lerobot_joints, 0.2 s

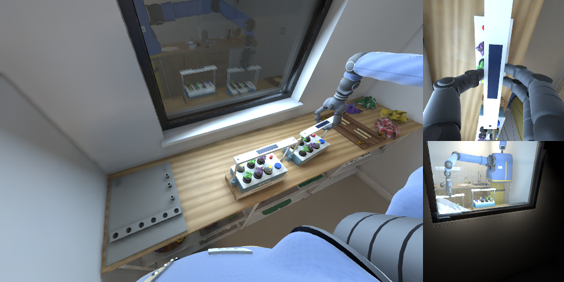R joints 113 71 -131 71 -76 13 -108, 675 -853 273, -4 -1 -100, -96 -29 4, 34, tips 0 -28 176, 15 28 178, -15 28 178. Torso joints 932. Base. Camera 134 -29 887, 66 -14 -74, -21 -98 -1
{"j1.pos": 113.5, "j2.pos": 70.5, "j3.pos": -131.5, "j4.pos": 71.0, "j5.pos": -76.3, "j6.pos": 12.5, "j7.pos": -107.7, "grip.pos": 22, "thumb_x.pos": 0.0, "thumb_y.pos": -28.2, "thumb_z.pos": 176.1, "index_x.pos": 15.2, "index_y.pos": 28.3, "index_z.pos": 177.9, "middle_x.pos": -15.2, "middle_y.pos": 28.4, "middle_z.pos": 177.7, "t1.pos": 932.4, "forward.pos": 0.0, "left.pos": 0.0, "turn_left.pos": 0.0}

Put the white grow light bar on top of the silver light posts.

{"j1.pos": 112.4, "j2.pos": 70.5, "j3.pos": -131.3, "j4.pos": 70.9, "j5.pos": -75.3, "j6.pos": 12.5, "j7.pos": -107.5, "grip.pos": 13, "thumb_x.pos": 0.0, "thumb_y.pos": -7.9, "thumb_z.pos": 169.3, "index_x.pos": 15.2, "index_y.pos": 11.4, "index_z.pos": 172.9, "middle_x.pos": -15.2, "middle_y.pos": 12.5, "middle_z.pos": 172.7, "t1.pos": 932.5, "forward.pos": 0.0, "left.pos": 0.0, "turn_left.pos": 0.0}
